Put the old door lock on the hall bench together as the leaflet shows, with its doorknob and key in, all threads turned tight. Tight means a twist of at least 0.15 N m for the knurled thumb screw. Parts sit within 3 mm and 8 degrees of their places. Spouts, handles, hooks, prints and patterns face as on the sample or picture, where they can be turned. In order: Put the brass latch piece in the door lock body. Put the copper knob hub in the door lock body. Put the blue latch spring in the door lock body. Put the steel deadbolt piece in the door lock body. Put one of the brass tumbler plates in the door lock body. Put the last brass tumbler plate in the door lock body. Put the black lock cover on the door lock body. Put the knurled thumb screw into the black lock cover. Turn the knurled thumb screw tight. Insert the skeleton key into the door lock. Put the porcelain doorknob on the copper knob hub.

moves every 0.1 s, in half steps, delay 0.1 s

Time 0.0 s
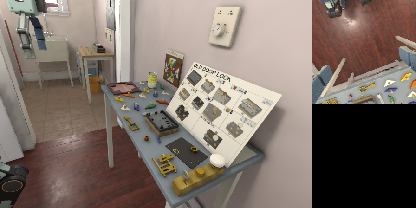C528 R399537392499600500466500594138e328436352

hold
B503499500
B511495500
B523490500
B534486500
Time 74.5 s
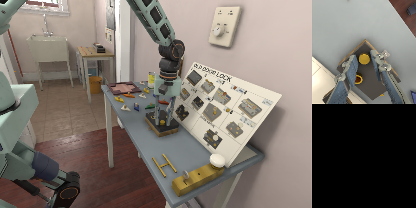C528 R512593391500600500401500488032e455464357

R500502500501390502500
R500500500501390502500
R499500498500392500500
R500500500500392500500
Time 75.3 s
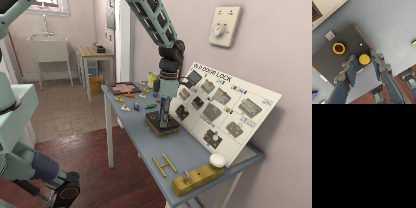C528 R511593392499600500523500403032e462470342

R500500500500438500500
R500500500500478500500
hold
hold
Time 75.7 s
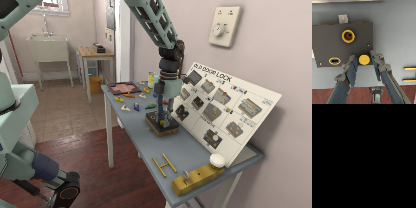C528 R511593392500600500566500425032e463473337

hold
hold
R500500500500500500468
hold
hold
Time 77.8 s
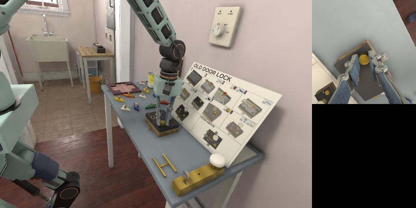C528 R512593391499600500400499494021e456465356

R500500503499608498500
R501500504499608498500
R501500504500608497500
R501500504500608497500
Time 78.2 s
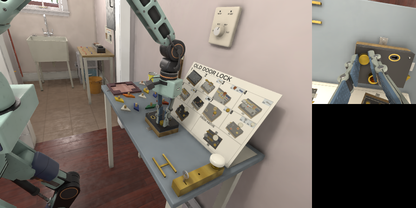C528 R511593391499600499428500570021e453464364

R503500503500608497500
R503500503500610497500
R503500503499608498500
R501500502500610500500
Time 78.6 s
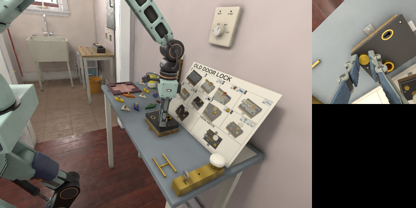C528 R511593391499600500503500600021e450463371

R501500502500610500500
R501500502499608498500
R501500502499610498500
R500500500500610500500
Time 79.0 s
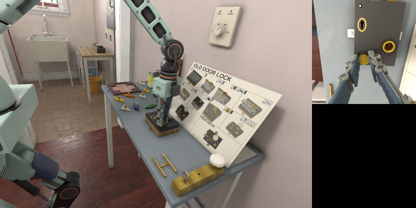C528 R512593391499600500569501572021e447464379

R500500500500608500500
R500500500500608500500
R500500500500608500500e482516543
R500500500499610498500
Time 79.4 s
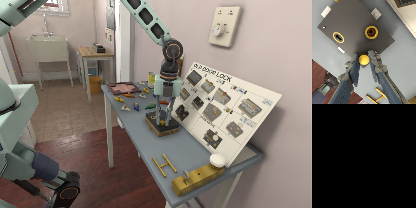C528 R512593391500600500599500487021e444466386

R497500500499610498500
R497500500500610500500
R497500500500608500500
R497500500498582501500
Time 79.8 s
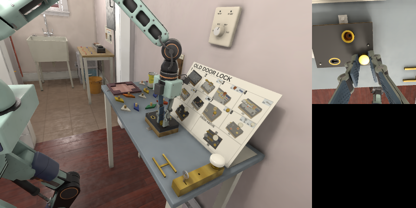C528 R512593391500600500556500417021e441470395

R497500500498540501500
hold
hold
R498500501500498500510
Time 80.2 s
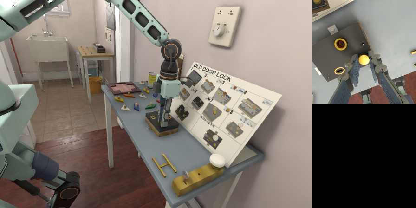C528 R512593391500600500531499405021e440473398

R498500501500490500500
R500500500500452500500
R500500497500412500500
R500500497499394498500
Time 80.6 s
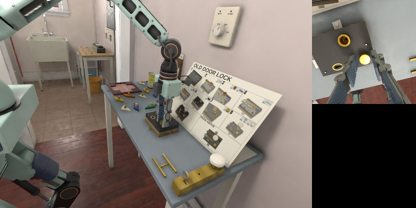C528 R512593391500600500546500411032e440472397

R500500500499390498500
R500500500498390501500
R501498502498392501500
R500500500500390500500
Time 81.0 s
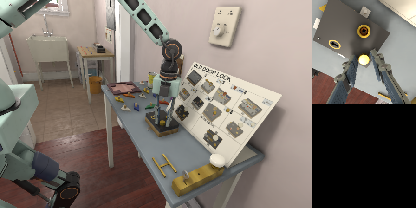C528 R512593391500600499599500483032e443468389

R500500500500392500500
R500500500500392500500
R500498500500392500500
R500498500500392500500
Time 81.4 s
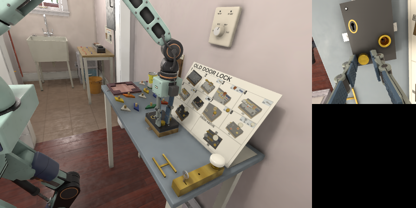C528 R512593391500600500579500562032e446465382

R500500500498392501500
R500502500498392501500
R500500500500392500500
R500500500500390500500
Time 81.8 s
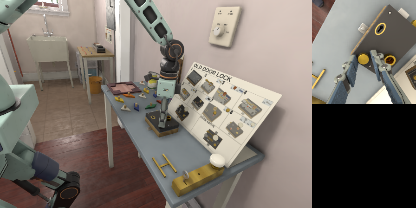C528 R512593391500600499508501600032e449464374

R500500500500392500500
R500500500500392500500
R499500498498390501500
R500500500498392501500
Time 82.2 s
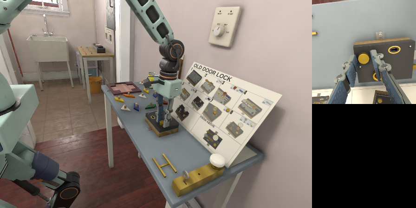C528 R512593391500600500431500572032e451463367

R500500500500392500500
R500500500500392500500
R500500500500390500500
R500500500498390501500
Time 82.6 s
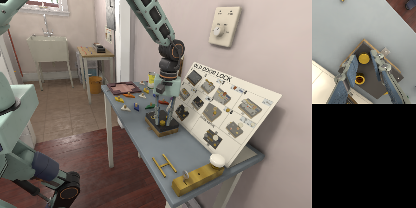C528 R512593392500600500400500497032e454464359

R499502498498392501500
R500502500500392500500
R500500500500392500500
R500500500500390500500
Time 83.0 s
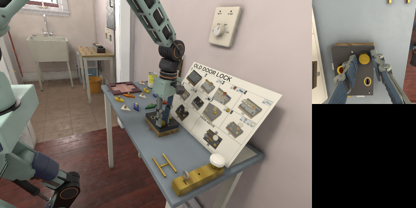C528 R512593392500600500435500424032e457466352

R500502500498392501500
R500500500498392501500
R500500500501392502500
R499500498501390502500
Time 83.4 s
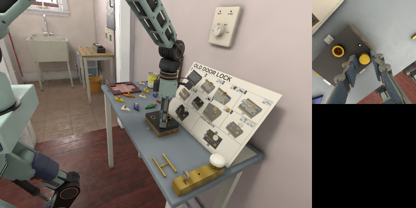C528 R511593392499600499512499401032e461469345

R500502500500398500500
R500500500500438500500
R500500500500480500500
hold
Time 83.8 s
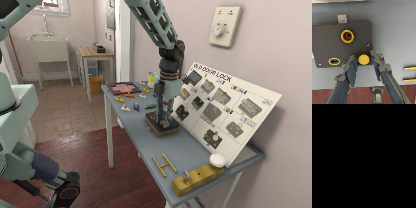C528 R511593392499600500564500424032e463473338

R500500500500500500500
hold
R500500500500500500468
hold
hold
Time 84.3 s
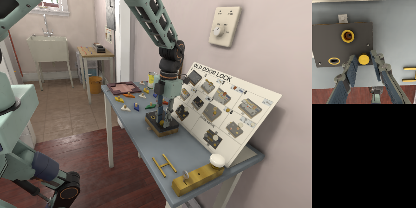C528 R511593392499600500566500425032e463473338

hold
hold
hold
R500500500500508500500
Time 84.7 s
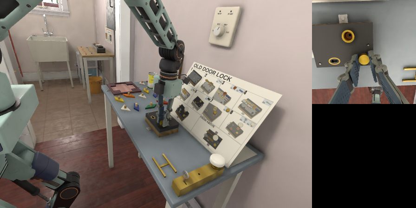C528 R511593392499600500566500425021e463473338

R500500500500546500500
R500500500500588500500
R500500500500608500500
R500500500500610500500
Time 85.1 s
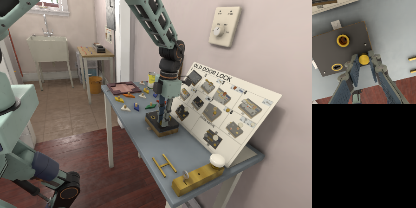C528 R512593392499600500537500407021e462471341

R498500501502608499500
R498500501502610499500
R498500501500608500500
R500500503500610500500
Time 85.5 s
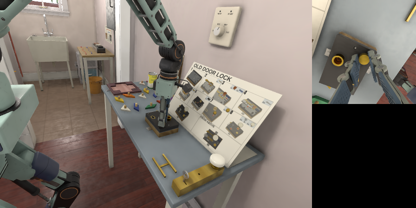C528 R512593391499600500465499406021e459467348

R500500503502610499500
R500500503502610499500
R500500503502610499500
R500500503500608500500
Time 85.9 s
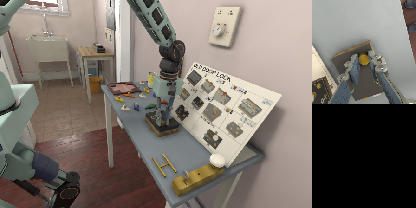C528 R512593391499600500404499474021e456465356

R500500503500608500500
R501500504499608498500
R503498503499610498500
R503498503502608499500
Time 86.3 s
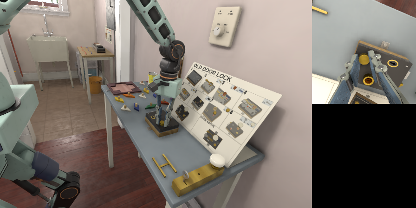C528 R511593391499600499415499553021e453464363

R503498503500608497500
R503498503500608497500
R503498503502608499500
R503498503502608499500
